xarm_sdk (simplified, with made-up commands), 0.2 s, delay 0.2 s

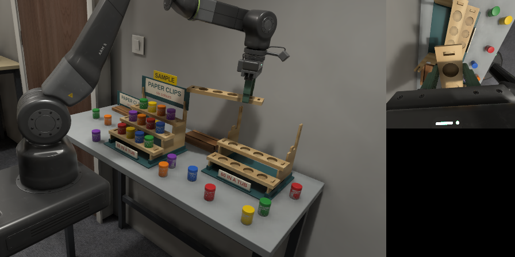R 584 -283 1098, 0 1 -100, -94 -34 0, 49. Base. Camera -256 -732 1358, 73 57 -38, 64 -76 9
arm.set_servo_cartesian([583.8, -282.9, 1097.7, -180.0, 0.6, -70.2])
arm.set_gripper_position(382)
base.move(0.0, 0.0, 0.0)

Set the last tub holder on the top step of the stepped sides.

arm.set_servo_cartesian([610.7, -370.2, 1047.8, -180.0, 0.5, -83.0])
arm.set_gripper_position(290)
